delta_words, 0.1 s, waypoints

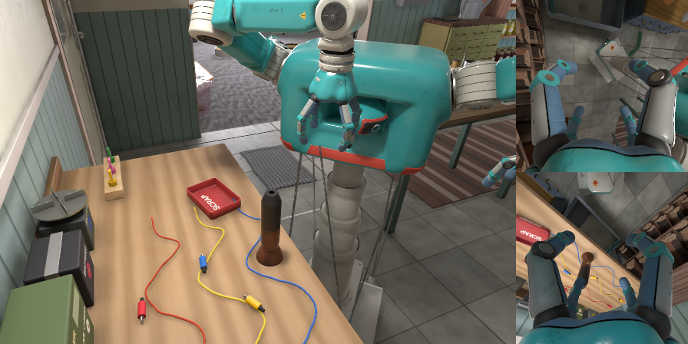R 138 288 599, 1 100 0, 35 -1 -94, 92, tips 0 -55 123, 50 0 123, 0 50 123, -50 0 123. L 430 323 449, -28 93 23, -92 -33 21, 93, tips 0 55 124, 52 0 123, 0 -52 123, -52 0 123. Base. Camera 521, 0 53 85, 100 -1 0

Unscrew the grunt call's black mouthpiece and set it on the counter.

R left 18 down 3 near 16 cw 21 close 16t500508500i490500500m500490500r510500500 L left 47 down 19 away 5 tipaway 7 ccw 5 tipleft 7 close 7t500500501i493500500m500507500r507500500 B500500500
